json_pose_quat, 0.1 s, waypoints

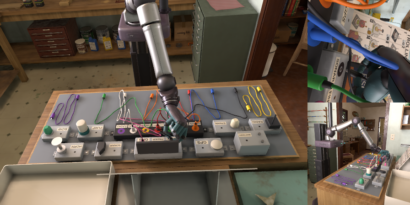R 766 145 989, 65 -45 -61, 59 81 2, 3, tips 17 33 107, 18 57 109, 6 45 62, -10 43 56, -22 42 50. Base. Camera 1314 123 1708, -73 -4 -68, 0 100 -6
{"arm": {"position": [0.766, 0.145, 0.989], "rotation": [0.423, 0.281, 0.852, -0.125], "gripper": 0.003, "thumb": [0.017, 0.033, 0.107], "index": [0.018, 0.057, 0.109], "middle": [0.006, 0.045, 0.062], "ring": [-0.010, 0.043, 0.056], "little": [-0.022, 0.042, 0.050]}, "base": [0.000, 0.000, 0.000]}

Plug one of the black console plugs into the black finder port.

{"arm": {"position": [0.767, 0.144, 0.981], "rotation": [0.424, 0.283, 0.852, -0.121], "gripper": 0.000, "thumb": [0.019, 0.043, 0.102], "index": [0.020, 0.047, 0.103], "ring": [-0.010, 0.043, 0.055]}, "base": [-0.001, 0.000, 0.000]}
